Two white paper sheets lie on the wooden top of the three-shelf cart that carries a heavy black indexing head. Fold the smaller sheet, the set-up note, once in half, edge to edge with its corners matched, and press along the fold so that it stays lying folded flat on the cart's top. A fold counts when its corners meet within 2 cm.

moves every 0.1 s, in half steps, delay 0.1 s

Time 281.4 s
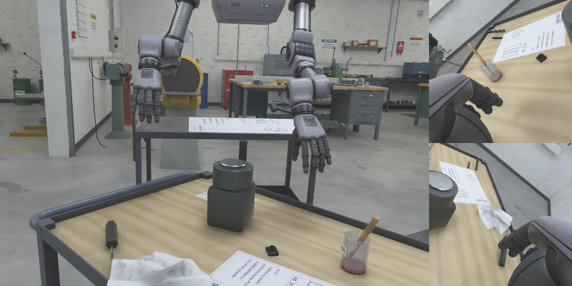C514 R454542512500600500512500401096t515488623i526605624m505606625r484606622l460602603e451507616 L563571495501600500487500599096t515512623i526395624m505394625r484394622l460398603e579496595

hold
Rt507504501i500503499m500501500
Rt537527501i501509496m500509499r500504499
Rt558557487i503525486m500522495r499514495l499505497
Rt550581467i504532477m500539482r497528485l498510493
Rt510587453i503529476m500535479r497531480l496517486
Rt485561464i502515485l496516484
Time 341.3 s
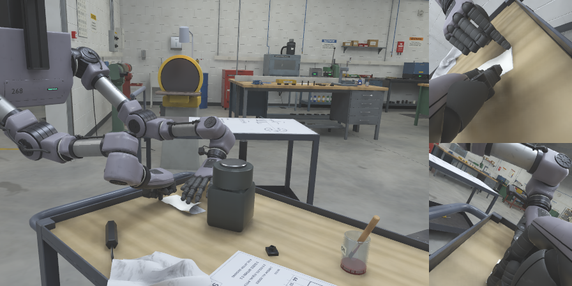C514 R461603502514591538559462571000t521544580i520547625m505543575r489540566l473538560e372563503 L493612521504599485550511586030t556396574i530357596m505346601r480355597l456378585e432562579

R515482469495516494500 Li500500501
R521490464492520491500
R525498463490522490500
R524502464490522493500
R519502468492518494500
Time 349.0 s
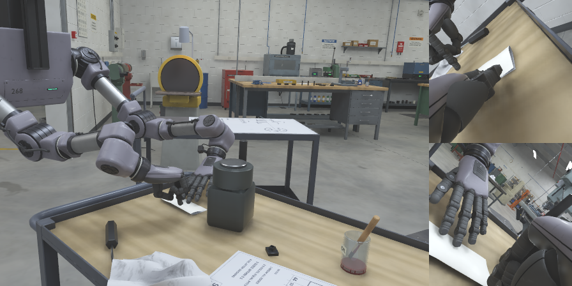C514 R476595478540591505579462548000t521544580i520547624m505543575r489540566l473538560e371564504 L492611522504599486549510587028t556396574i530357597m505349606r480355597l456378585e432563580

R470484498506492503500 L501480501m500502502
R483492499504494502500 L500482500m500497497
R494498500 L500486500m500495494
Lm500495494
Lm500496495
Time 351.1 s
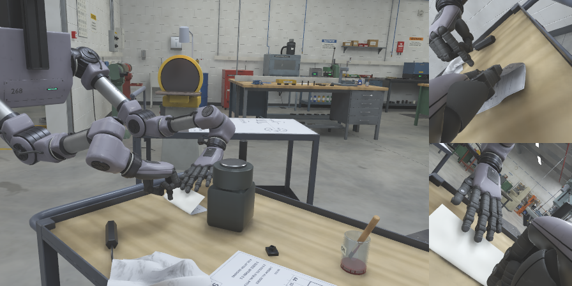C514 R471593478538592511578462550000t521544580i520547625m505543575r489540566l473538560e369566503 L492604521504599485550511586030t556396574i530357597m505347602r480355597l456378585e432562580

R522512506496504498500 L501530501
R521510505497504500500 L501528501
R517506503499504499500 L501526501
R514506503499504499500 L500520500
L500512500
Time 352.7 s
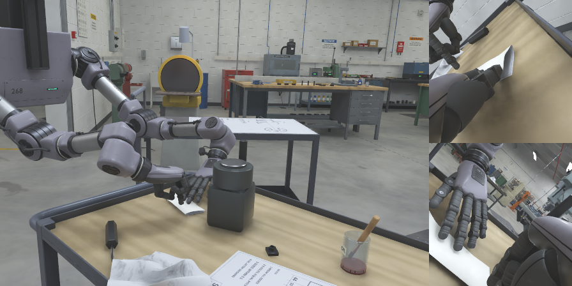C514 R478596478541591506579462547000t521544580i520547625m505543575r489540566l473538560e372563504 L493612522504599484550512586031t556396574i530356596m505345600r480355597l456378585e433561579

R491504487499504499500 L483508491m500505505
R493504490 L482508490
R495502494 L481508488504502499500i500503503
R497500497499500499500 L483508488m500505505
L486508491m500505506
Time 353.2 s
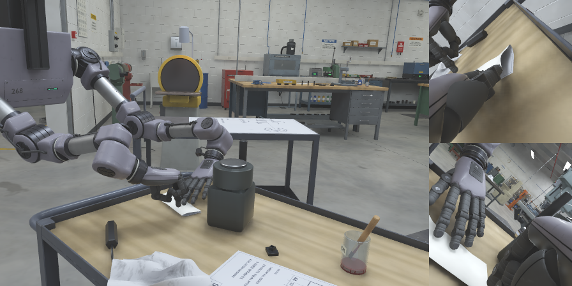C514 R476596476542591504580461546000t521544580i520547625m505543575r489540566l473538560e370565503 L490612519504599484551512585030t556396574i530356597m505346601r480355597l456378585e431563578

hold
hold
Li500503503m500505506
hold
Lt504505498i500500501m500501501
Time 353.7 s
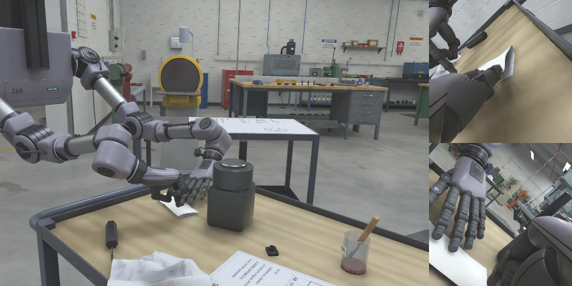C514 R476596476542591504580461546000t521544580i520547625m505543575r489540566l473538560e370565503 L489612518504599484551512585030t556396574i530357597m505346601r480355597l456378585e430564578

hold
Lt503505498
Lt505507497i500501500
Lt509508497i500500499
Lt514509497
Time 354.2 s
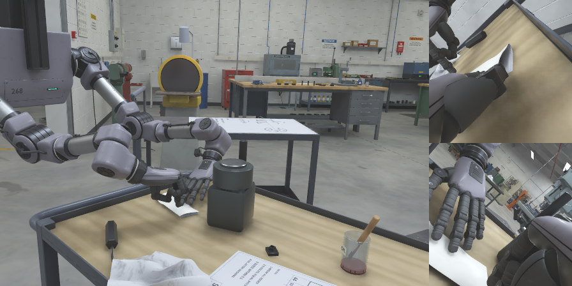C514 R476597476542591504580461546000t521544580i520547625m505543575r489540566l473538560e370565503 L489613518504599484551512585039t561404571i530355595m505344599r480355597l456378585e430564578

Lt518512497i500498498
Lt514509498
hold
Li500500499
hold
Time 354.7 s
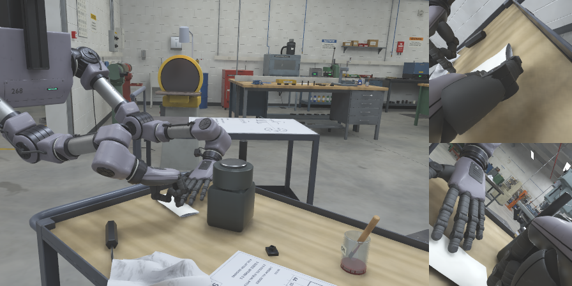C514 R476597476542591504580461546000t521544580i520547625m505543575r489540566l473538560e370565503 L489613518504599485551511585053t580416568i531354594m505344599r480355597l456378585e430564578

hold
hold
R506512497500502500500 L497506500504500499500i500499498
R511524495499506501500 L496506501507500499500
R510524496
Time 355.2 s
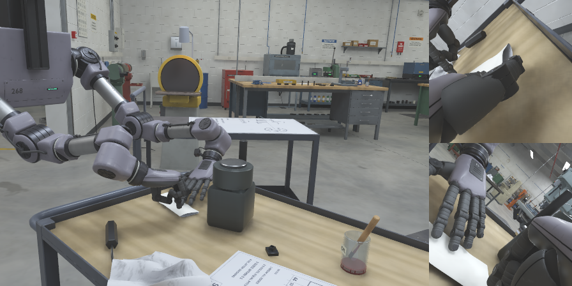C514 R477598475542591503580461545000t521544580i520547625m505543575r489540566l473538560e370564503 L489613518504599485551511585053t581417568i531355595m505344599r480355597l456378585e430564577

R506522500
R501522501
R500518500
R500514500
R497514500
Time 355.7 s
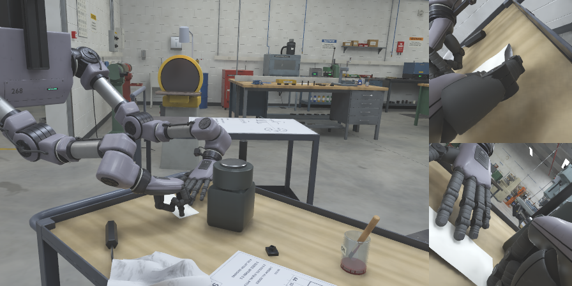C514 R479603475542591502581461544000t521544580i520547624m505543575r489540566l473538560e371563502 L489613518504599486551510585053t581417568i531355595m505344599r480355597l456378585e430564577

R496516501
R496512501
R493492504
R488476508501496501500
R487484518504492502500
R485510519506490503500
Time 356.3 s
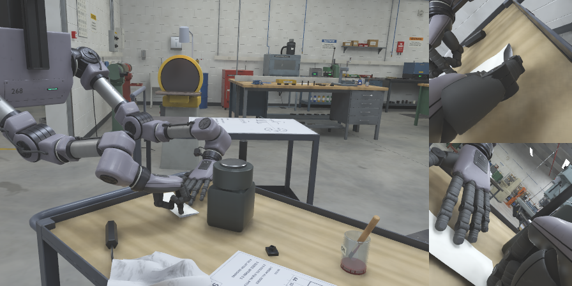C514 R478601476542591503581461545000t521544580i520547625m505543575r489540566l473538560e371564503 L489613518504599486551510585053t581417568i531355594m505344598r480355597l456378585e430564577

R490522512504492502500
R496518504
R499514501
R499514501
R497516500500500503500i500499500
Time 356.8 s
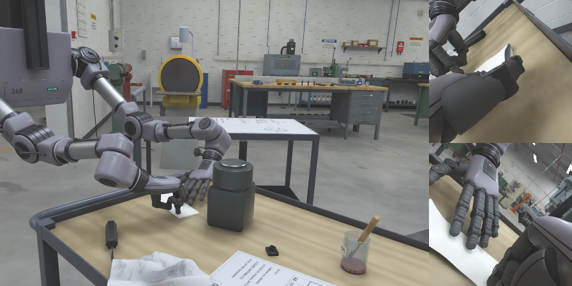C514 R476603479541591508578461548000t521545580i520547624m505543575r489540566l473538560e370565503 L489613518504599486551510585053t581417568i531355594m505344598r480355597l456378585e430564577

R496512501i500501500
R493492504500498503500
R490476510503496503500
R488484517506492503500i500502501
R485510519507488504500i500502501
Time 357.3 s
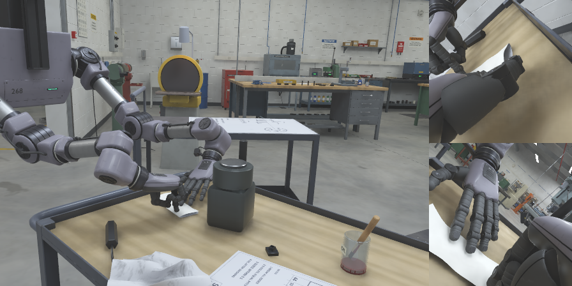C514 R475601480539591509578461549000t521544580i520545624m505543575r489540566l473538560e370565503 L488613518504599486551510585053t581417568i531355594m505344598r480355597l456378585e430564577

R490522512
R497516503
R499514501
R497514500
hold
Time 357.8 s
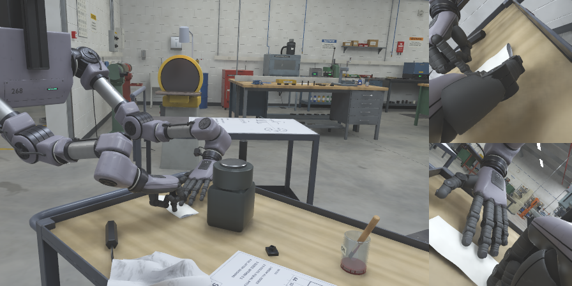C514 R473603482537592514576461552000t521544580i520547624m505543575r489540566l473538560e370565502 L489613518504599486551510585053t581417568i531355594m505344598r480355597l456378585e430564577

R496512501501498501500
R494492505
R490474510503496503500
R488484517506492503500 L497506503
R488510517506488503500
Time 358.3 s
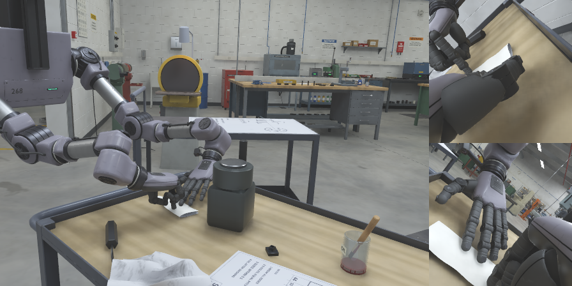C514 R472601484536592516575461553000t521544580i520547625m505543575r489540566l473538560e370565503 L488613518504599486551510585053t581417568i531354594m505344598r480355597l456378585e430564577

R491522511503492503500
R496518504
R499514501
R499514501
hold
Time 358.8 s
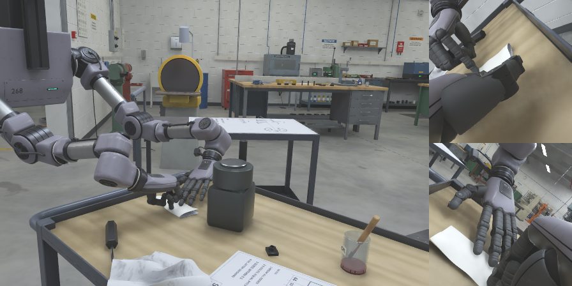C514 R471603486534592520573461556000t521544580i520547624m505543575r489540566l473538560e370565502 L489613518504599486551510585053t581417568i531355594m505344598r480355597l456378585e430563577

hold
R496516501
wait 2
R493490504503498503500
R488472508503496506500i500502501
R484484512504492504500
R481512515506488503500i500499500
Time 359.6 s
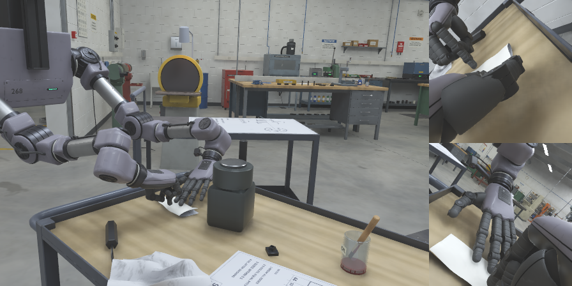C514 R469600487531592522573461557000t521544580i520548625m505543575r489540566l473538560e370565502 L489613518504599486551510585053t581417568i531355594m505344598r480355597l456378585e430564577

R484522509
R496518504
R499516501
R499514499i500501500
R497514500
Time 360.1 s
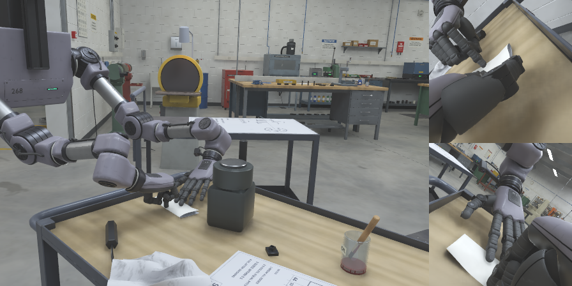C514 R467603489530592526570461559000t521544580i520546624m505543575r489540566l473538560e369565502 L489613518504599486551510585053t581417568i531355594m505344598r480355597l456378585e430563577

R496510501500500503500
R494490505500498503500i500499500
R491472511503494503500
R488484517503490503500i500499500
R488510519504490504500i500501500
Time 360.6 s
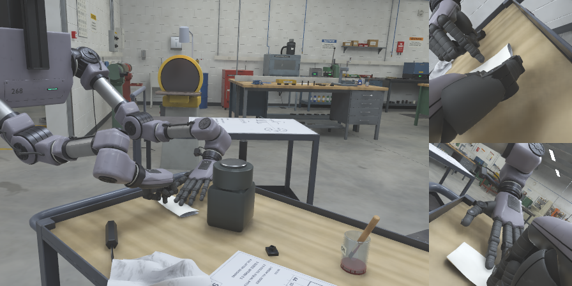C514 R466600491527592528569461561000t521544580i520546624m505543575r489540566l473538560e369565502 L489613518504599486551510585053t581417568i531355594m505344598r480355597l456378585e430564577

R491522514503492503500
R496518504501496501500
R497514500
R499514501i500502501
hold
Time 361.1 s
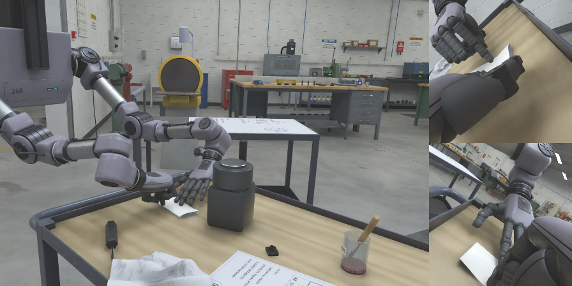C514 R464604493524592531567461563000t521544580i520545624m505543575r489540566l473538560e370565501 L489613518504599486551510585053t581417568i531355594m505344598r480355597l456378585e430563577

R496510501
R493490504501498501500i500503501
R491472511501496501500
R491484517503492503500i500501500
R487512521504488504500i500501500
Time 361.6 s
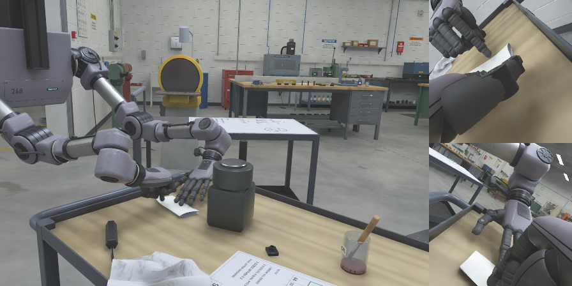C514 R463600495523592532566461565000t521544580i520547625m505543575r489540566l473538560e370565502 L489613518504599486551510585053t581417568i531355594m505344598r480355597l456378585e430563577

R490522512503492503500i500501500
R496518504
R500514500
R499512501
R497514500
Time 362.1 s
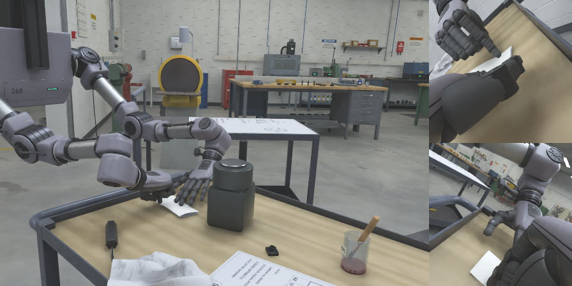C514 R462604497520592535563461567000t521544580i520545624m505543575r489540566l473538560e370564502 L489613518504599486551510585053t581417568i531355594m505344598r480355597l456378585e430563577

R496510501
R494488505500498503500i500503501
R493470510501496504500i500503501
R491484517503492503500
R488512519504490504500i500502501
R490524515503492503500
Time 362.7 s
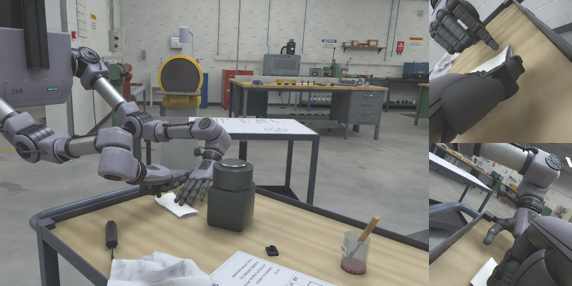C514 R460600499517592536562462569000t521544580i520546624m505543575r489540566l473538560e370564503 L489613518504599486551510585053t581417568i531354594m505344598r480355597l456378585e430563577

R496518504i500501500
R499514499
R499512499
R497514500i500498499
Ri500499500
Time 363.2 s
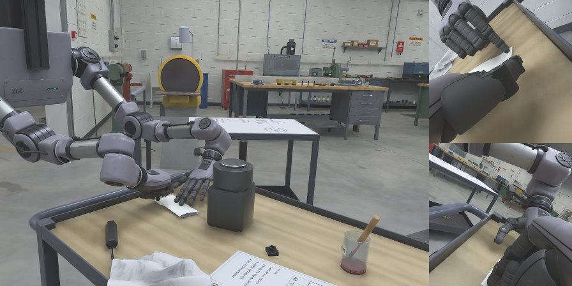C514 R459604501515591538559461570000t521544580i520548625m505543575r489540566l473538560e371564503 L489613518504599486551510586053t581417568i531354594m505344598r480355597l456378585e430563577

Ri500498500
hold
R497514500
hold
R497510500
R496498498 L494506503503502497500
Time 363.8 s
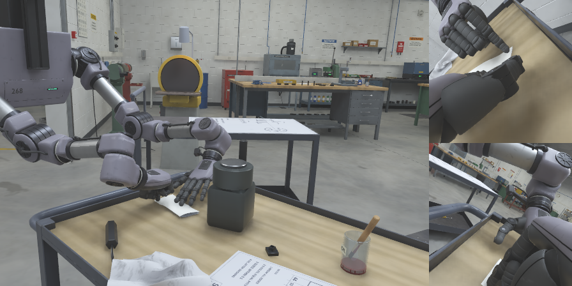C514 R459604501515591538559461570000t521544580i520547624m505543575r489540566l473538560e371564502 L489613518504599486551510586053t581417568i531354594m505344598r480355597l456378585e430563577

R497482494499502501500
R498468483497508497500 L496502501
R500464467496512496500i500501500 L497494503
R501472458495516494500 L496488501
R506478453492518491500 L499484499i500499499
